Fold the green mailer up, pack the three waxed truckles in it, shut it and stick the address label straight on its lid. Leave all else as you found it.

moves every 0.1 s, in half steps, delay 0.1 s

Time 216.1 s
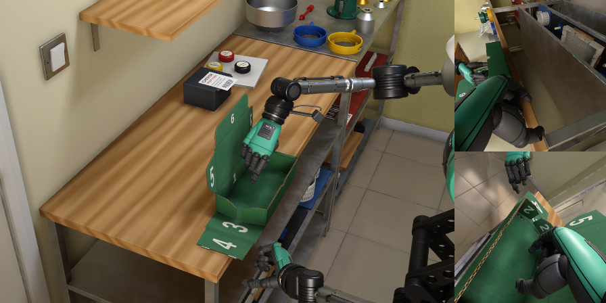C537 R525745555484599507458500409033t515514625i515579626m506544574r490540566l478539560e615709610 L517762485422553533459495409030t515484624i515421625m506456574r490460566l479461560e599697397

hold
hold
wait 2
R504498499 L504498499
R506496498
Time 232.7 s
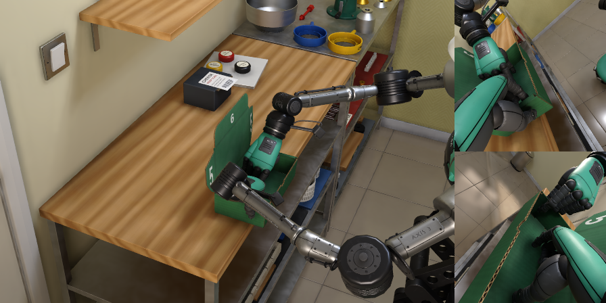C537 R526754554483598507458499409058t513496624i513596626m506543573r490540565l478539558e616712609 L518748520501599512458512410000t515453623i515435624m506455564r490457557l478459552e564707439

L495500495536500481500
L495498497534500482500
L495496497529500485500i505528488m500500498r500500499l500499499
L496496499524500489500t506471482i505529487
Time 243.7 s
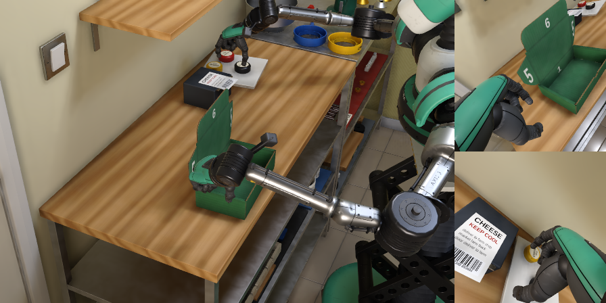C537 R507730685499599512412493547050t515503624i515591625m506543574r490540566l479539560e612700683 L499719507515596523563509423022t515479624i515427625m507457574r490460566l478461560e583692452

R454524586506508498500
R469538559504506499500
R482546532
R491546511
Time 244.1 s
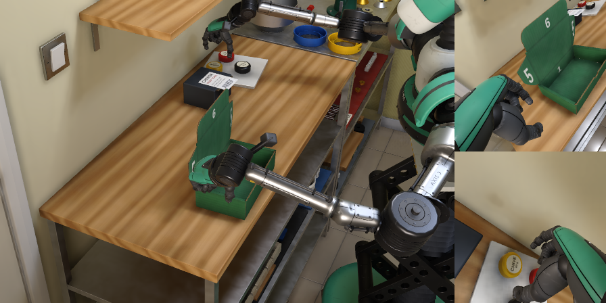C537 R497736705502599514416494553050t515502624i515591625m506543574r490540566l479539560e602700678 L499719507515596523563509423022t515479624i515427625m507457574r490460566l478461560e583692452

R496530501
R499510498
hold
hold
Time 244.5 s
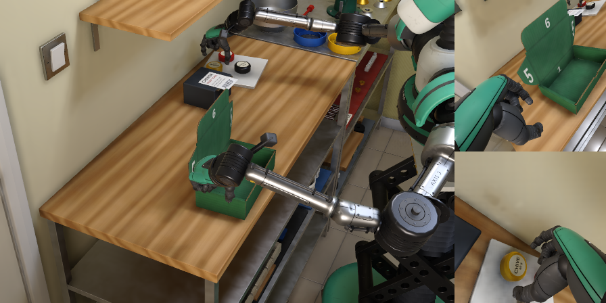C537 R496742706502599515416493554050t515502624i515591625m506543574r490540566l479539560e601702677 L499719507515596523563509423022t515479624i515427625m507457574r490460566l478461560e583692452

R492514500t500504500i500497500
R485532500t500505500
R487540499502500499500t500515500i501487500m500500498r500501498l500500498
R496536499t500503500i500498500m500501500r499500500l501500500
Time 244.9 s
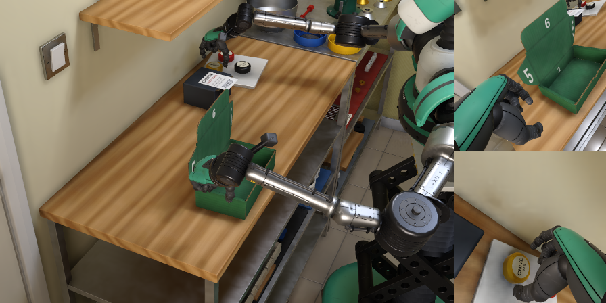C537 R495745707502599515416493553046t515505624i515589625m506543574r490540566l479539560e599702675 L499719507515596523563509423022t515479624i515427625m507457574r490460566l478461560e583692452

R499522498t500498500m500500501r500500501l500500501
Rt500494500m500500501r500500501l500500501
R500500500
hold
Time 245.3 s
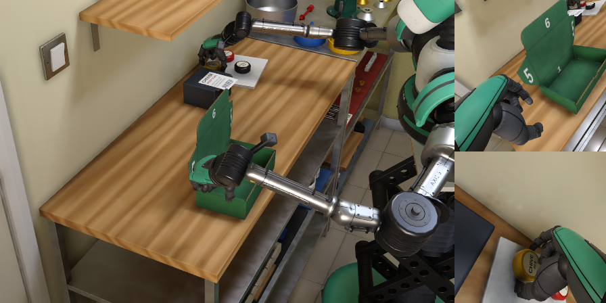C537 R494751706502599516416493553043t515508624i515587625m506544574r490540566l479539560e598704674 L499719507515596523563509423022t515479624i515427625m507457574r490460566l478461560e583692452

Rt500504500i500497500
Rt500506500i500495500
hold
Rt500505500i500495500
Ri500495500
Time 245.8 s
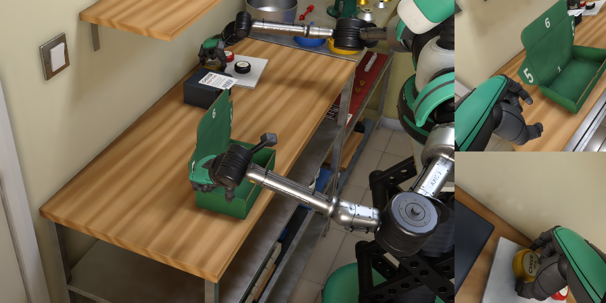C537 R494751706502599516416493553037t515511624i515583625m506544574r490540566l478539560e598704674 L499719507515596523563509423022t515479624i515427625m507457574r490460566l478461560e583692452

Rt500503500i500495500
Rt500502500i500497500
Rt501507499i501493499m500500498r500500498l500500498
Rt501512499i501488499m500500497r500500497l501500497
Rt501512499m500500497
Rt500514498i501486498m500500497r500500497l501501497
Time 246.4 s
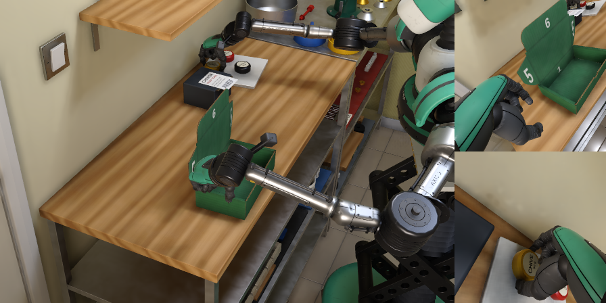C537 R494751706502599516416493553033t515513624i515579625m506544572r490540564l479539558e598704674 L499719507515596523563509423022t515479624i515427625m507457574r490460566l478461560e583692452

Rm500500497r500500497
Rm500500497l500500498
Rm500500497r500500497l500500498
hold
R502496499m500500497r500501497l500501498
R502478499
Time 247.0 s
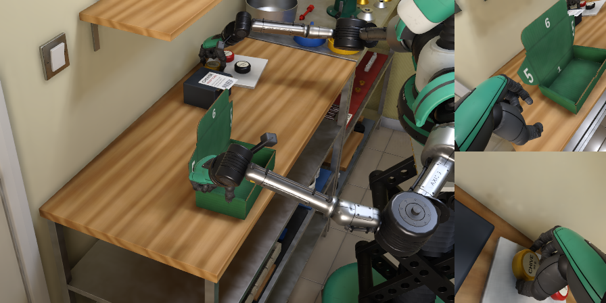C537 R494751706502599516416493553033t515513624i515579625m506544567r490540559l479540554e598704674 L499719507515596523563509423022t515479624i515427625m507457574r490460566l478461560e583692452

R502456499m500500497l500501498e503482512
R504434493498498501500m500501498r499501498
R511424480498496501500
R521436457498492501500
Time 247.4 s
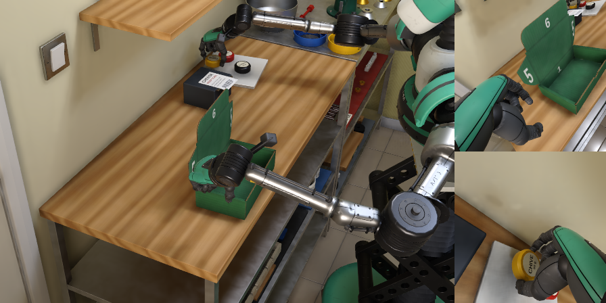C537 R494742706501599516416493553033t515513624i515579625m506544564r490541557l478541552e599701676 L499719507515596523563509423022t515479624i515427625m507457574r490460566l478461560e583692452

R533458432500490500500m500501499r500502499l500501499
R544478406500486500500
R553490387499482498500
R557494378499480498500e541500521
